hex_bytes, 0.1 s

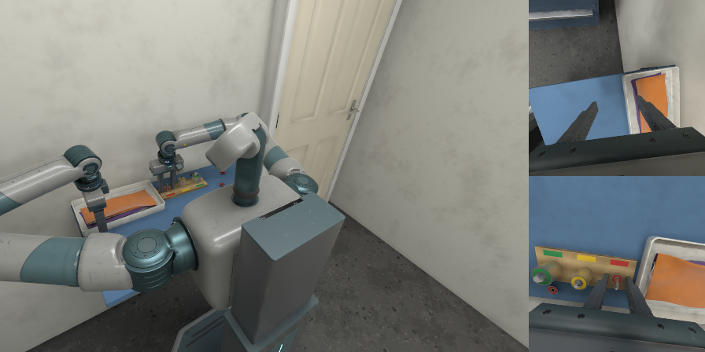R -330 792 952, -11 99 13, -78 0 -63, 39. L -463 709 654, -11 99 13, -62 -17 76, 90. Base. Camera 1620, 8 57 82, 99 -14 0

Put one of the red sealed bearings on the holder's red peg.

7F48037C0800800800B2C8008008008008008004BC800800800
